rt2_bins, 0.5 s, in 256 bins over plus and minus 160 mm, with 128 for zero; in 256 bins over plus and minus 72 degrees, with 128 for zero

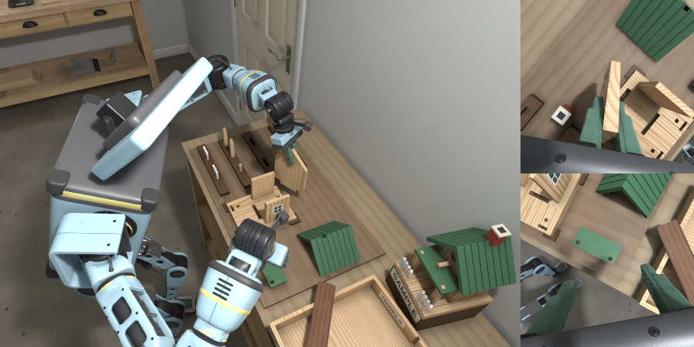R 456 -241 1090, 19 32 -93, 86 -51 0, 80. L 574 145 1060, 25 -22 -94, -67 -74 0, 12. Base. Camera 397 -718 1923, 5 68 -73, 100 -7 0

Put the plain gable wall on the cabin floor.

0 128 128 128 128 128 128 70 110 99 107 128 128 85 254 128 128 128
